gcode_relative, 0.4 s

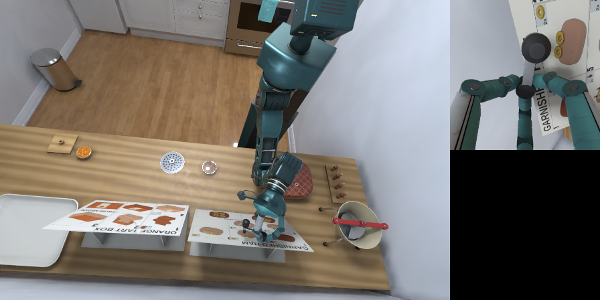R 492 227 300, 64 35 -69, -77 35 -54, 18, tips 0 -17 151, 16 9 152, -15 9 151. Base. Camera 648 97 980, -44 -18 -88, -56 82 11

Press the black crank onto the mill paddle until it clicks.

G91 G1 X-59.3 Y94.3 Z-15.1 A2.6 B6.4 C7.7 S33.9
